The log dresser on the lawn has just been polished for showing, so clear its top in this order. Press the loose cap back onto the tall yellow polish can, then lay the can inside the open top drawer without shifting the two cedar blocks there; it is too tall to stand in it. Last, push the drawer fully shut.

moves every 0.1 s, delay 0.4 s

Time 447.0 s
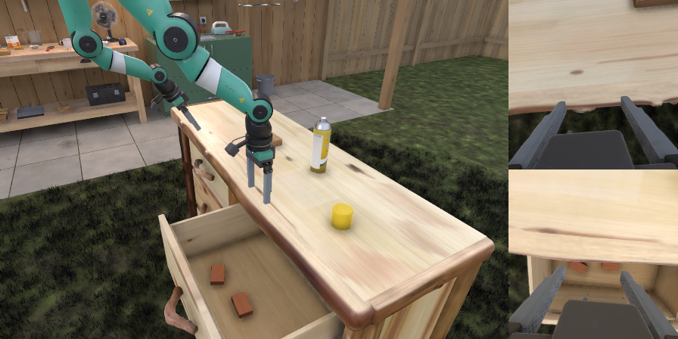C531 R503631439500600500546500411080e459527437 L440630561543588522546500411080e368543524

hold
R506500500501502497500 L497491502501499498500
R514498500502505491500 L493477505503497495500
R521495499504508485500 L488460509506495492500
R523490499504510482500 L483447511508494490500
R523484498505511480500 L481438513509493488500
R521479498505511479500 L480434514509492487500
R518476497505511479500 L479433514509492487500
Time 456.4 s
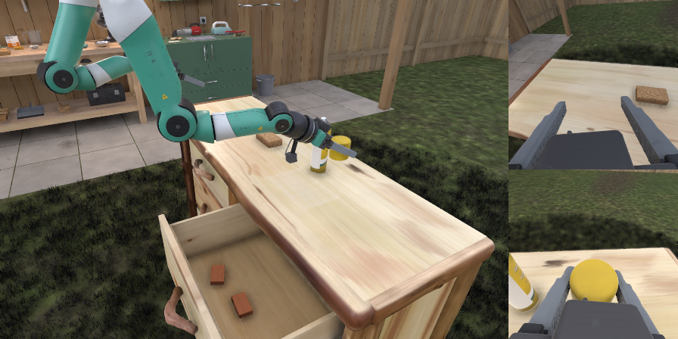C531 R565601460580549533536504407054e457568425 L446586560562548562570500429080e364559479

R483493556497492502500
R483503546497493501500
R485508532497495501500
R488509520498496501500
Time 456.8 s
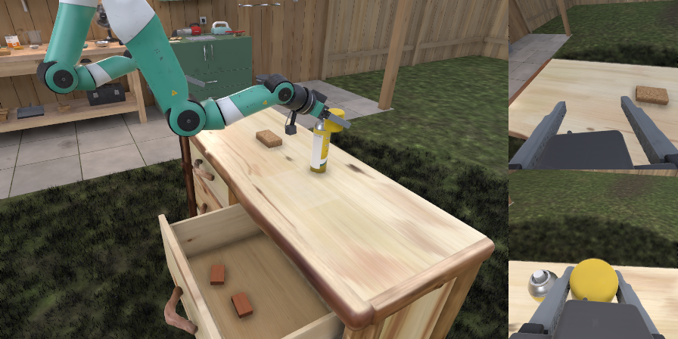C531 R562589479575551542547503412054e461567430 L446586560562548562570500429080e363559479

R493506511
hold
hold
hold
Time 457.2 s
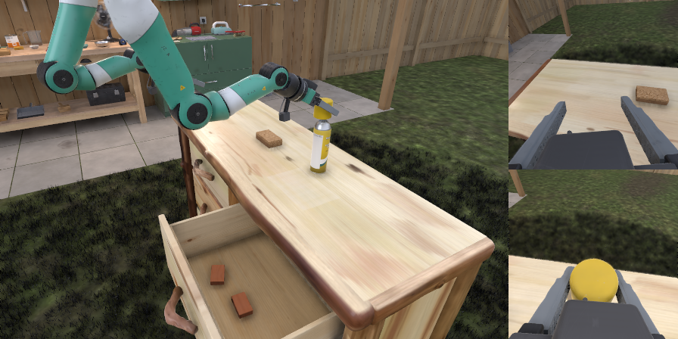C531 R557590494572553545553500415054e462566434 L445586560562548562570500429080e364559479

hold
R509503505
R517507510500500500490
R518514511
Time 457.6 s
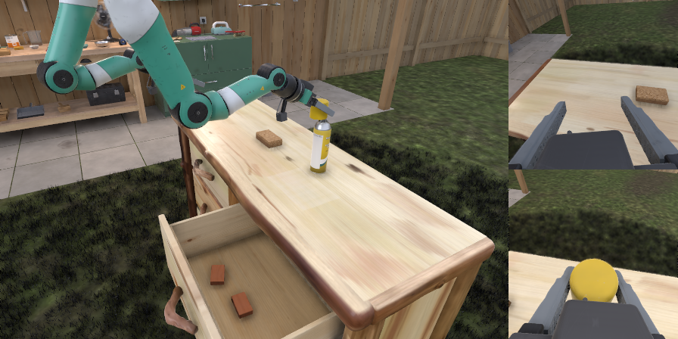C531 R556591496571554546554500416054e462566435 L446586560563548562570500429080e364559479

R513521508
R505524504
R501523501
R499520499499500501500
R498518499
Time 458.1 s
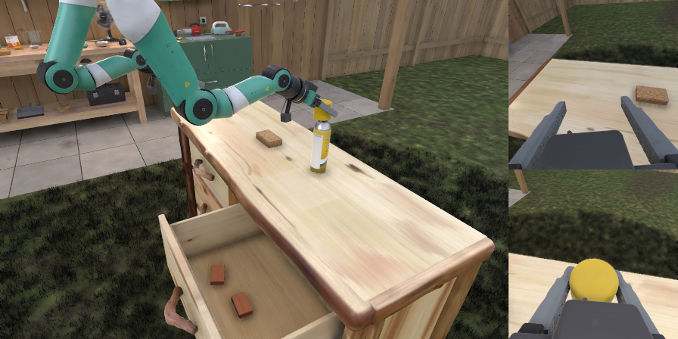C531 R561594499571554546554500416054e466563437 L446586560563548562570500429080e364559479

R498516499
R496519498499500502500
R496519497
hold
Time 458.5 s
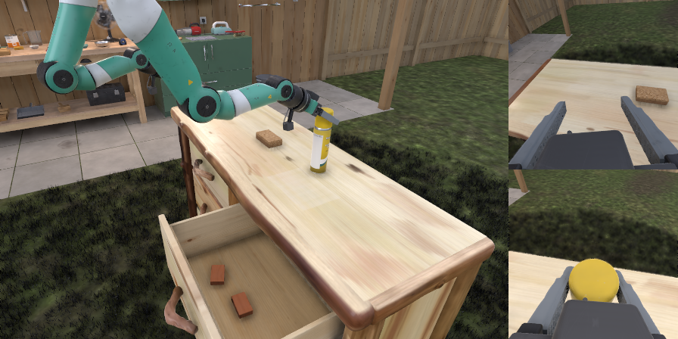C531 R562600499571554546554500416055e467563438 L446586560563548562570500429080e364559479

hold
hold
R496510498498500502500
R497500499499500501500
